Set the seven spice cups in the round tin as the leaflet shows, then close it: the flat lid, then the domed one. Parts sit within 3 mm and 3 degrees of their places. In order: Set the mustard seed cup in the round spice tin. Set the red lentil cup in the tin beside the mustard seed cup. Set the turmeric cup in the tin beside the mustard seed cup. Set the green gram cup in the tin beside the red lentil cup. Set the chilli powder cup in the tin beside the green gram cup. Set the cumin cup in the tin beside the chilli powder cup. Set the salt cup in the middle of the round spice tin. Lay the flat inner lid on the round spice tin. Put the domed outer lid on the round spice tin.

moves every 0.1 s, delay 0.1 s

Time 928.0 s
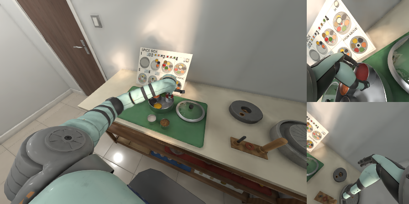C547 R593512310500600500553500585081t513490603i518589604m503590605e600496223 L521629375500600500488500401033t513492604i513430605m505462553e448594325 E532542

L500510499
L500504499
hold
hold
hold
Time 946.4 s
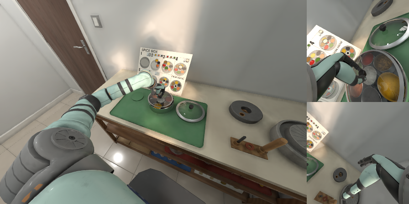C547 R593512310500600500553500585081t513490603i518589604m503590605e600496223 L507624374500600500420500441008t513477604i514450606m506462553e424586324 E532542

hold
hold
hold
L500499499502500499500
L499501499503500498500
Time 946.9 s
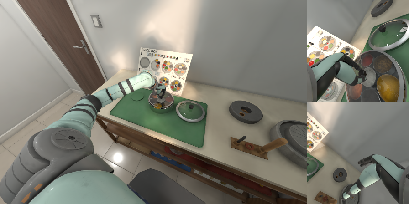C547 R593512310500600500553500585081t513490603i518589604m503590605e600496223 L507624374500600500419500441008t513477604i514450606m506462553e424586324 E532542

L499504499
L500506499
L500506499
L500504499
Le503506498
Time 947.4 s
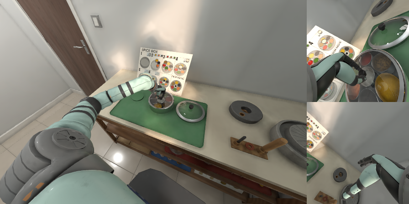C547 R593512310500600500553500585081t513490603i518589604m503590605e600496223 L507628374502600502419503441008t513477604i514450606m506462553e424589323 E532542

L500499499
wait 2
L500499499t502491498i501510497
Lt500497499i500503499
Lt500501500i500499500
L500498499t500501500i500499500
L500494499t500502500i500498500
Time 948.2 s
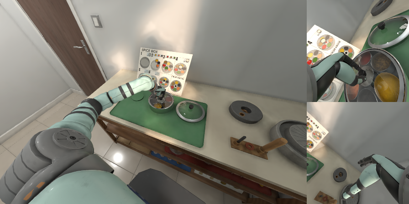C547 R593512310500600500553500585081t513490603i518589604m503590605e600496223 L507628374502600502419503441010t513478604i513449606m506462553e424590322 E532542

L500489498t500502500i500498500
L502485497t500506500i500493500m500500501
L507484496t500510500i500487500m500499503
L519489491t500512500i499485499m500502506
L532495486t500508500m500502506
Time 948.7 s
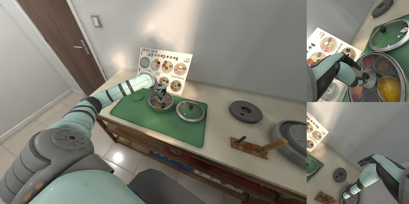C547 R593512310500600500553500585081t513490603i518589604m503590605e600496223 L510623373502600503420503441022t513485605i513440606m506462555e427588324 E532542

L545498481499500500500t500503500m499501506
L554498478499500501500
L557498476499500501500
L556499476m500500501
L551502478500500500500
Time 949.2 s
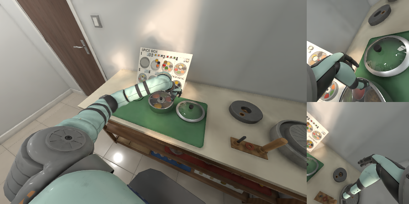C547 R593512310500600500553500585081t513490603i518589604m503590605e600496223 L533622364501600501420501441030t513490605i513432605m505463561e445590327 E532542

L544504480500500500500
L531506486500500500500
L517505492
L507503496
hold
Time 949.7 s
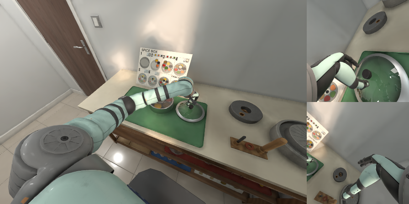C547 R593512310500600500553500585081t513490603i518589604m503590605e599496223 L554626355500600500420500440030t513490605i513432605m505463562e464592326 E532542

hold
hold
hold
L499504499t500494500i500506500
L499510499t500489500i500512500
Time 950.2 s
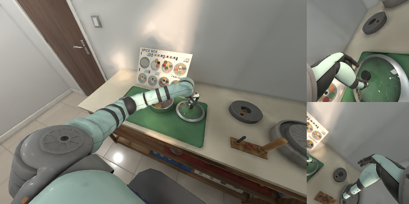C547 R593512310500600500553500585081t513490603i518589604m503590605e599496223 L555627355500600500420500441029t513489605i512432605m505463562e464593325 E532542

L499510499t500488500i500512500
L499507499t500489500i500511500
L499503499t500490500i500507500
Lt501498499i501503499
Lt501492497i502509497m500500498
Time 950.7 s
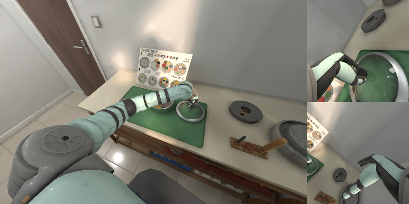C547 R593512310500600500553500585081t513490603i518589604m503590605e600496223 L555631355500600500420500441012t513478605i512443606m505464562e464594324 E532542

Lt502487495i503516495m500500497
Lt501486496i502515496
L500498499t501484495i502516495m500500497
L500493499m500500497
L499486499
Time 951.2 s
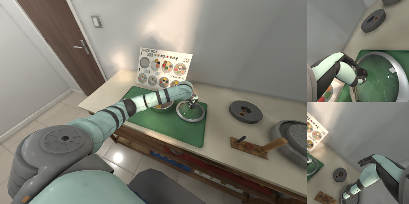C547 R593512310500600500553500585081t513490603i518589604m503590605e599496223 L555630355500600500420500441012t513478604i513445605m505463558e464594324 E532542

L499472499t501484496m500500497
L497461500
L488462504
L476469508m500500498
L460481514
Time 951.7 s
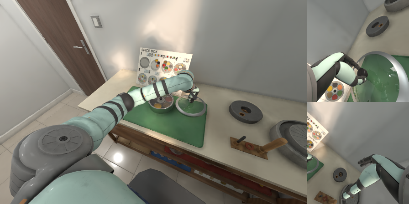C547 R592512310500600500553500585081t513490603i518589604m503590605e599496223 L549614357500600501420501440012t513478604i513445605m505463555e459587329 E532542

L447493520
L439498523499500500500
L437499523m500499499
L441499521
L448498519
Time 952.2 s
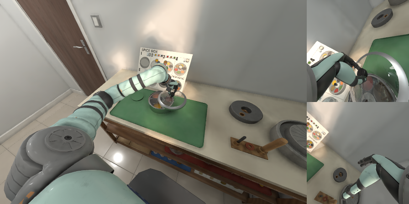C547 R593512310500600500553500585081t513490603i518589604m503590605e600496223 L518612369501600500420500441012t513478604i513445605m505463553e433584328 E532542

L464498513
L479499507
L491499503
hold
L500497499
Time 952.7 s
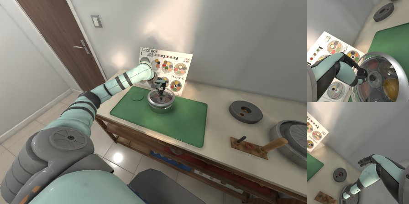C547 R593512310500600500553500585081t513490603i518589604m503590605e600496223 L507613374500600500420500441012t513478604i513445605m505462553e424582326 E532542

hold
hold
hold
L500500498
L501504498
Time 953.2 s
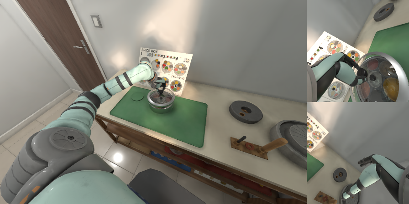C547 R593512310500600500553500585081t513490603i518589604m503590605e600496223 L507613373500600500420500441012t513478604i513445605m505462553e424583326 E532542

L501509498
L500514498e503513496
L499513498
L500508499
L500503498
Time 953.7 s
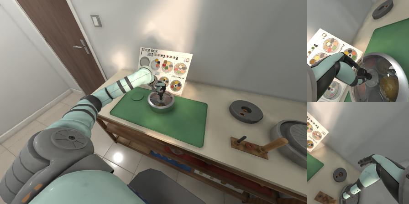C547 R592511310500600500553500585081t513490603i518589604m503590605e600496223 L507619373500600500420500441012t513478604i513445605m505462553e425587324 E532542

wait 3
L500499499t501488497i501512497
L500500499t500496499i500504499
Lt500501500i500499500
Lt500501500i500499500
L500499499t500502500i500498500
L499497499t500502500i500498500
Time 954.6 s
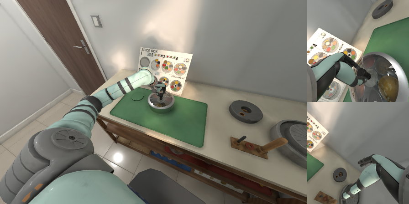C547 R593511310500600500553500585081t513490603i518589604m503590605e600496223 L507620373500600500420500441015t513480604i512443605m505462553e425587324 E532542

L498492497t500506500i500494500m500500502
L495485495500500499500t500511500i500489500m500501505
L484472487t500515500i500484500m500502506
L473462478t500517500i500482500m500501506
L464458471m500500505
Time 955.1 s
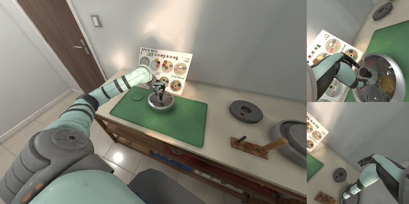C547 R592511310500600500553500585081t513490603i518589604m503590605e599496223 L502611369501600500420501440033t512492605i512429605m505464558e416580322 E532542

L461460469
L470473475
L482487484499500501500m500500501
L492494492
L498497497
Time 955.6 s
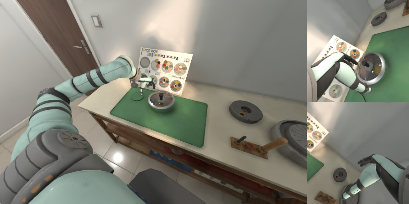C547 R593511310500600500553500585081t513490603i518589604m503590605e600496224 L487597358501600500420501440048t512502604i512420605m505464562e401567316 E532542

hold
hold
hold
hold
hold
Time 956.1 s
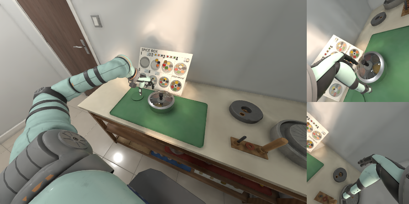C547 R593511310500600500553500585081t513490603i518589604m503590605e600496223 L486597357500600500420500440048t513502604i512420605m505464562e401567316 E532542

L500499499
hold
hold
hold
hold
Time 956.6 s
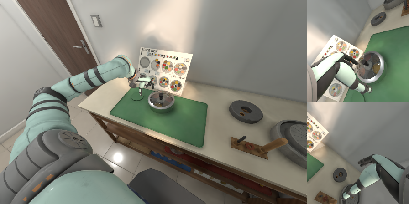C547 R593511310500600500553500585081t513490603i518589604m503590605e600496223 L486597358500600499420500440048t513502604i512420605m505464562e401567316 E532542

hold
hold
hold
hold
hold
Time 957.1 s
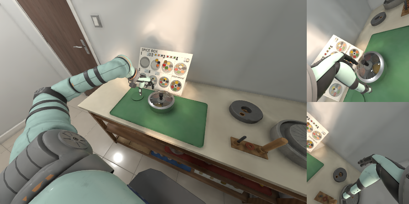C547 R593511310500600500553500585081t513490603i518589604m503590605e600496223 L486597358500600499420500440048t513502604i512420605m505464562e401567316 E532542

done
